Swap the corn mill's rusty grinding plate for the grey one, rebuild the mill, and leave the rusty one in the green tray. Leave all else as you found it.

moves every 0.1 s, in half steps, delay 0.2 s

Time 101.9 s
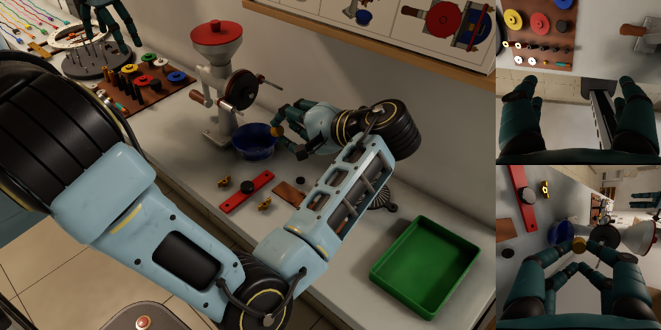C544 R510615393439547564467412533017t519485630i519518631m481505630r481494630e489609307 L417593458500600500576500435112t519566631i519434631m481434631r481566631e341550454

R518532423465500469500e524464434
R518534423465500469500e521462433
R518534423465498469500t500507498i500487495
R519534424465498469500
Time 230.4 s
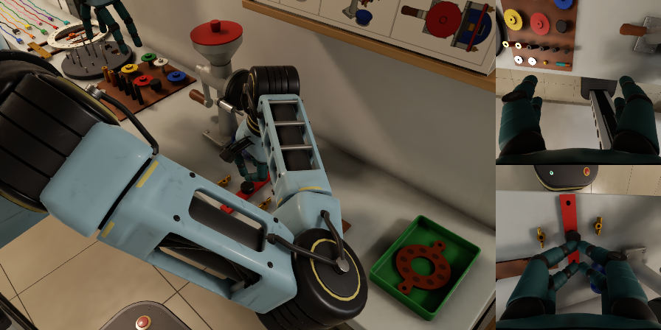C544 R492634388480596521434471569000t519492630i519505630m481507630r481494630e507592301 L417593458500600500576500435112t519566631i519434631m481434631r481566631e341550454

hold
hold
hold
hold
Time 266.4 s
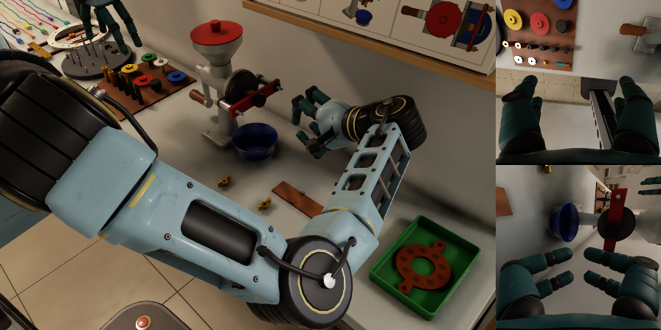C544 R516619403439545566469411532013t519486609i519514609m481515609r481486609e505595302 L417593458500600500576500435112t519566631i519434631m481434631r481566631e341549454

R491544398450498455500
R491544398450500455500
R492546400449500453500
R491548403450500455500
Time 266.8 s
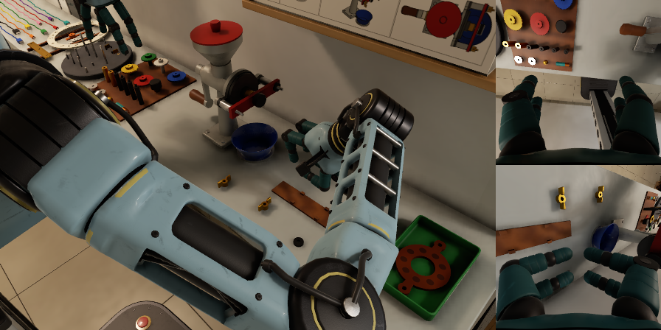C544 R515628384457577547447436556012t519486609i519514609m481515609r481486609e508585287 L417593458500600500576500435112t519566631i519434631m481434631r481566631e341549454

R492548410452500458500
R491548423456500463500
R494544443466500470500
R494538465475500479500
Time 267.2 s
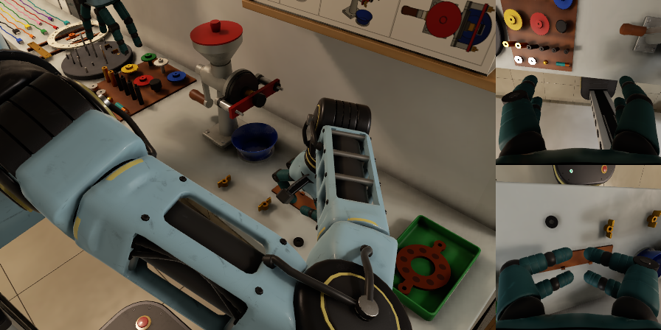C544 R514638365484597518433476571012t519486609i519514609m481515609r481486609e509575280 L417593458500600500576500435112t519566631i519434631m481434631r481566631e341549454

R496524484486500488500
R497512492
hold
hold
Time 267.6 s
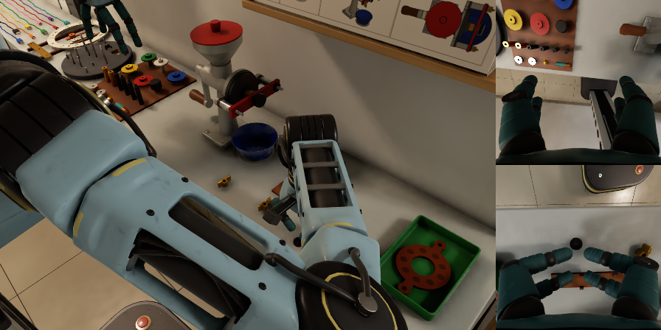C544 R514645357499600501432498573012t519486609i519514609m481515609r481486609e508577281 L417593458500600500576500435112t519566631i519434631m481434631r481566631e341549454

hold
hold
hold
hold
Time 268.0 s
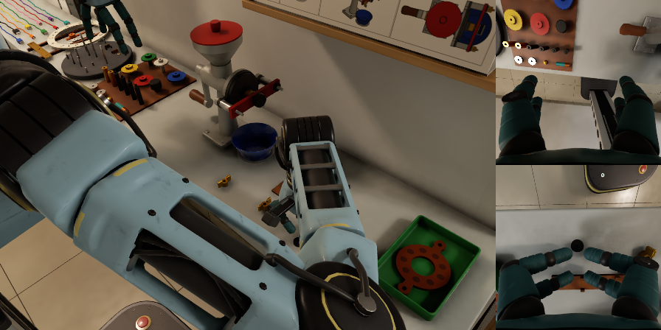C544 R514646356500600500432500573012t519486609i519514609m481515609r481486609e508578281 L417593458500600500576500435112t519566631i519434631m481434631r481566631e341549454

hold
R500508500500498500500
R500520500
R502526499499498498500
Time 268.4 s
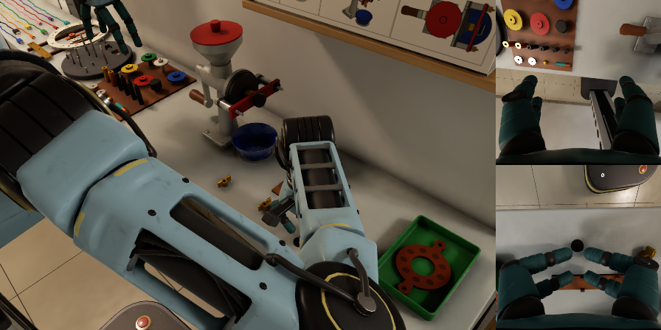C544 R514646356500600500432500573012t519486609i519514609m481515609r481486609e508578281 L417593458500600500576500435112t519566631i519434631m481434631r481566631e341549454

R502526499
R502516499
R500508500500500500500
hold
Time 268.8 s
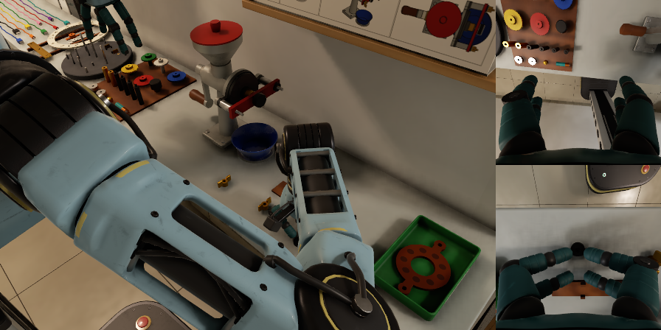C544 R514650356500600500431500572012t519486609i519514609m481515609r481486609e508580282 L417593458500600500576500435112t519566631i519434631m481434631r481566631e341549454

Rm500495500r500505500
hold
hold
Rm500495500r500505500
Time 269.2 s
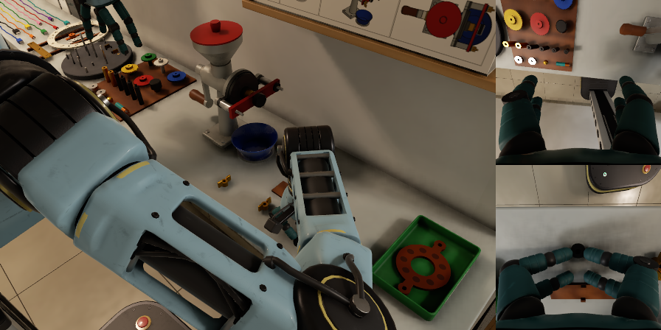C544 R514651357500600500431500572012t519486609i519514609m481514609r481486609e508580282 L417593458500600500576500435112t519566631i519434631m481434631r481566631e341549454

Rm500495500r500505500
R499500498m500495500
Rt500501500i500499500m500500499r500500499
Rt500503498i500496497m500498497r500502497
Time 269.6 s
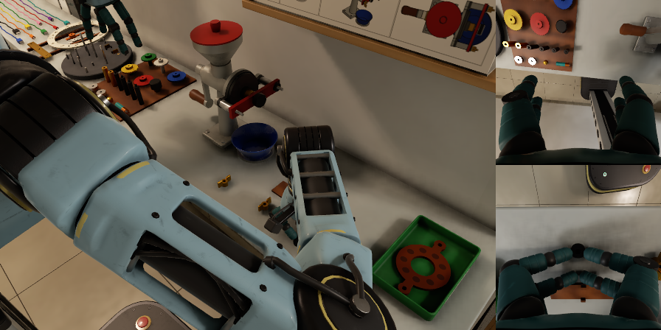C544 R514651357500600500431500572012t519486609i519514609m481508609r481492609e508580282 L417593458500600500576500435112t519566631i519434631m481434631r481566631e341549454

hold
Ri500496498m500497498r500503498
R499498498
Rt500502500i500496499m500497499r500503499
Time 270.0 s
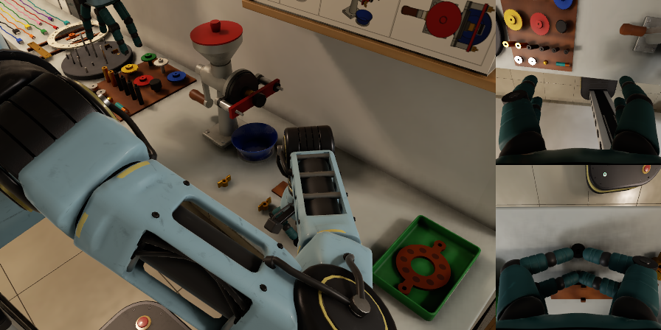C544 R514651357500600500431500572009t519487608i519512607m481507608r481494607e508580282 L417593458500600500576500435112t519566631i519434631m481434631r481566631e341549454

Rt500503499i500496498m500496498r500504498
R499496498i500495497
Rt500504498i500494497m500495497r500505497
Ri500493496m500494496r500506496
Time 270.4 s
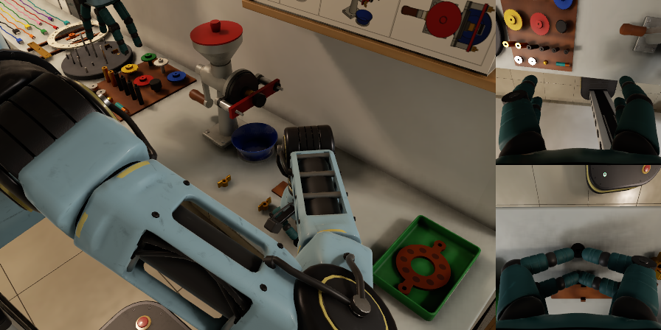C544 R514650357500600500431500572008t519488608i519512608m481506608r481494608e508580282 L417593458500600500576500435112t519566631i519434631m481434631r481566631e341549454

Rt500505497
Ri500492494m500493495r500507495
hold
hold
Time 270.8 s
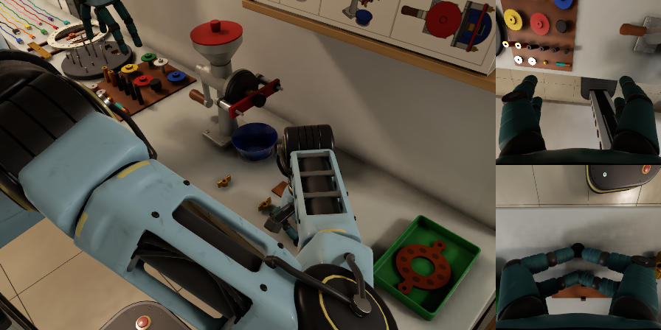C544 R514650357500600500431500572008t519488609i519512608m481506608r481495608e508580282 L417593458500600500576500435112t519566631i519434631m481434631r481566631e341549454

hold
hold
hold
hold
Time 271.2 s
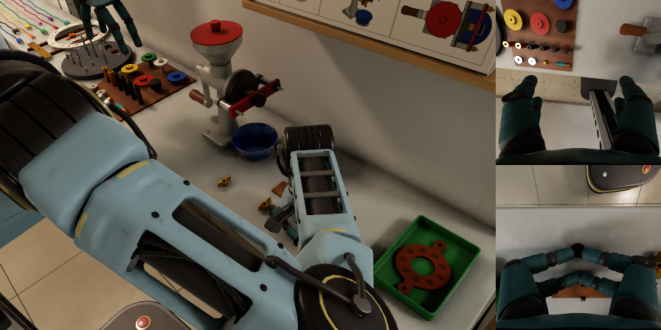C544 R514650357500600500431500572008t519488609i519512608m481506608r481495607e508580282 L417593458500600500576500435112t519566631i519434631m481434631r481566631e341549454

hold
hold
hold
R500492500
